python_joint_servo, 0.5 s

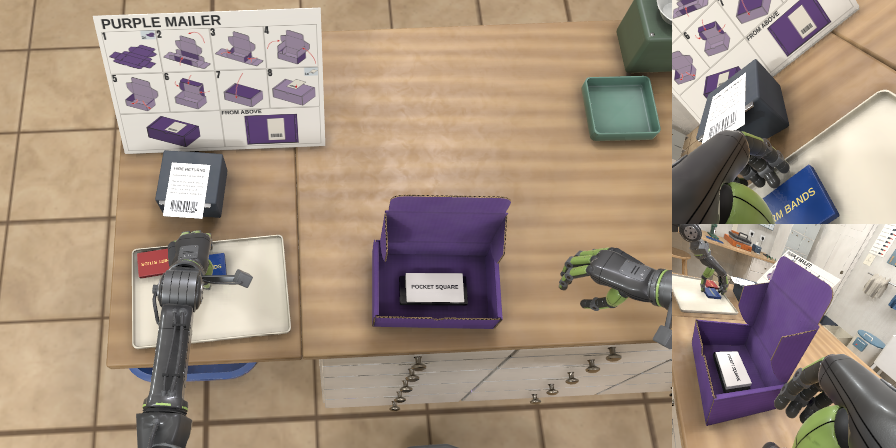R joints 42 63 -28 121 92 -63 6, 423 -174 1073, -2 35 -94, 72 65 23, 32, tips 15 24 124, 21 70 125, 4 70 125, -13 71 122, -27 73 110. L joints 56 67 -59 76 71 -49 11, 566 481 926, 2 0 -100, -100 -4 -2, 58, tips 15 -8 125, 21 -86 126, 4 -77 125, -12 -86 122, -27 -88 109. Torso joints 452. Base. Camera 97 266 2286, 37 -3 -93, -7 -100 0
right.servo_j([0.740, 1.096, -0.493, 2.114, 1.610, -1.101, 0.111])
right.gripper.move(0.032)
right.move_thumb(0.015, 0.024, 0.124)
right.move_index(0.021, 0.070, 0.125)
right.move_middle(0.004, 0.070, 0.125)
right.move_ring(-0.013, 0.071, 0.122)
right.move_little(-0.027, 0.073, 0.110)
left.servo_j([0.985, 1.164, -1.028, 1.325, 1.246, -0.856, 0.186])
left.gripper.move(0.058)
left.move_thumb(0.015, -0.008, 0.125)
left.move_index(0.021, -0.086, 0.126)
left.move_middle(0.004, -0.077, 0.125)
left.move_ring(-0.012, -0.086, 0.122)
left.move_little(-0.027, -0.088, 0.109)
torso.move(0.452)
base.move(0.000, 0.000, 0.000)

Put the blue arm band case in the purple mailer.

right.move_middle(0.004, 0.071, 0.125)
left.servo_j([0.982, 1.148, -1.029, 1.302, 1.246, -0.850, 0.176])
left.gripper.move(0.062)
left.move_index(0.022, -0.086, 0.126)
left.move_middle(0.004, -0.085, 0.126)
